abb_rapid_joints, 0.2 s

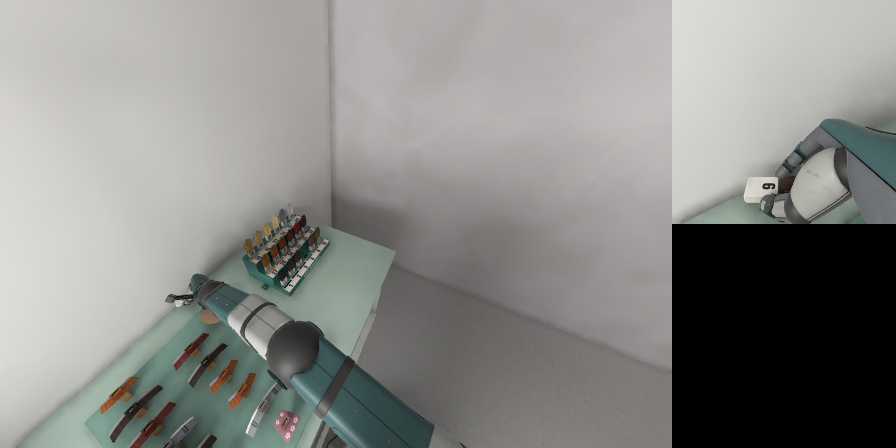R joints -83 72 47 7 56, 130 846 34, -44 51 -74, 75 66 1, 12, tips 16 26 125, 15 63 126, 6 44 71. Torso joints 478. Base. Head 28 42. Camera 13 213 727, 66 35 -67, 47 -88 0
MoveAbsJ [-82.8,72.3,47.0,6.6,56.4], vmax, fine, tool0;
g_MoveTo 12.5;
Set_thumb [15.5,25.9,124.8];
Set_index [15.1,63.0,125.7];
Set_middle [6.3,43.7,71.3];
Set_torso [477.8];
Set_base [0.0,0.0,0.0];
Set_head [28.1,41.9];

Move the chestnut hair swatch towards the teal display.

MoveAbsJ [-82.8,70.3,50.4,5.2,56.4], vmax, fine, tool0;
g_MoveTo 0.0;
Set_thumb [15.3,29.3,124.1];
Set_index [15.5,60.3,125.6];
Set_middle [6.2,43.6,71.0];
Set_base [-0.2,0.0,0.0];
